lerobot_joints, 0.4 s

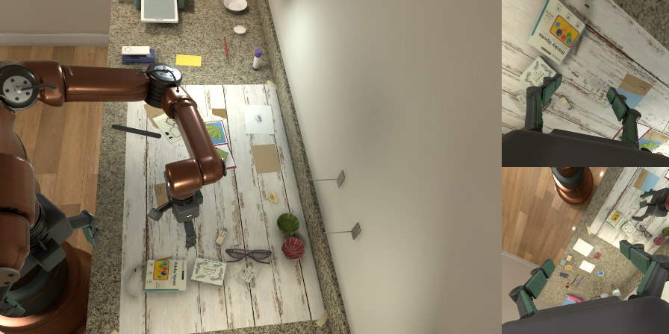R joints 126 39 -93 67 -52 98 -126, 509 19 487, 0 0 -100, 0 100 0, 138. L joints 33 65 -26 102 -107 100 -86, 473 355 88, 0 0 -100, -89 46 0, 103. Torso joints 499. Camera 846 -28 1197, -26 50 -82, 79 60 12
{"right_j1.pos": 126.5, "right_j2.pos": 38.7, "right_j3.pos": -92.5, "right_j4.pos": 67.4, "right_j5.pos": -51.6, "right_j6.pos": 98.1, "right_j7.pos": -126.4, "right_grip.pos": 100, "left_j1.pos": 32.6, "left_j2.pos": 65.2, "left_j3.pos": -25.9, "left_j4.pos": 102.3, "left_j5.pos": -107.5, "left_j6.pos": 99.5, "left_j7.pos": -85.8, "left_grip.pos": 75, "t1.pos": 499.1}

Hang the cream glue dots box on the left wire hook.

{"right_j1.pos": 126.4, "right_j2.pos": 38.8, "right_j3.pos": -92.5, "right_j4.pos": 67.5, "right_j5.pos": -51.6, "right_j6.pos": 98.0, "right_j7.pos": -126.4, "right_grip.pos": 100, "left_j1.pos": 45.2, "left_j2.pos": 55.5, "left_j3.pos": -37.3, "left_j4.pos": 98.6, "left_j5.pos": -109.8, "left_j6.pos": 100.3, "left_j7.pos": -94.7, "left_grip.pos": 75, "t1.pos": 499.8}
